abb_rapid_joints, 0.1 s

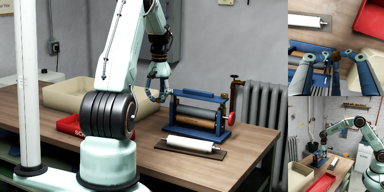R joints -9 32 88 -1 57 -56, 543 85 159, -1 0 -100, 42 91 -1, 24, tips 0 -20 146, 17 10 146, -18 10 146. Torso joints 320. Base. Camera -835 -469 638, 87 39 -30, 41 -91 0
MoveAbsJ [-9.1,31.7,87.7,-1.0,57.1,-55.7], vmax, fine, tool0;
g_MoveTo 23.5;
Set_thumb [0.0,-19.8,146.1];
Set_index [16.6,9.8,145.8];
Set_middle [-17.6,9.9,146.3];
Set_torso [319.5];
Set_base [0.0,0.0,0.0];

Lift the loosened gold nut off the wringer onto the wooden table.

MoveAbsJ [-9.0,34.0,89.2,-0.7,53.4,-37.4], vmax, fine, tool0;
g_MoveTo 8.4;
Set_thumb [0.0,-7.2,140.2];
Set_index [1.2,1.4,137.8];
Set_middle [-1.0,-0.5,137.4];
